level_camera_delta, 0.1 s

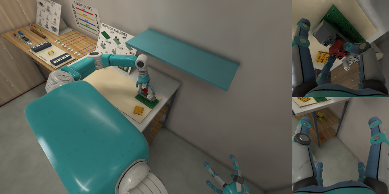R 332 598 140, -6 50 87, 89 42 -18, 126, tips 0 -73 123, 72 0 123, 0 72 123, -72 0 123. L 43 734 684, 15 97 -16, 63 3 78, 25, tips 0 17 122, 75 0 122, 0 -22 123, -75 0 122. Base. Camera 827, 5 76 64, 100 -7 0

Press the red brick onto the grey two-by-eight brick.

R500500500 L499508501500500500485t500475482i501500499m500537473r499500500 B500500500
